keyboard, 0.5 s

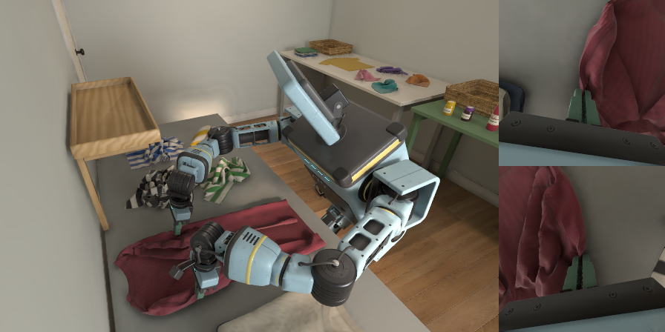R -259 787 755, -19 98 -8, -42 0 91, 5. L -143 780 504, -19 98 -8, -42 0 91, 4. Base. Camera 1611, 0 56 83, 100 0 0

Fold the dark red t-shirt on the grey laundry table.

R> d7 r11 s14 i1 z2 L> a9 r14 w20 z2
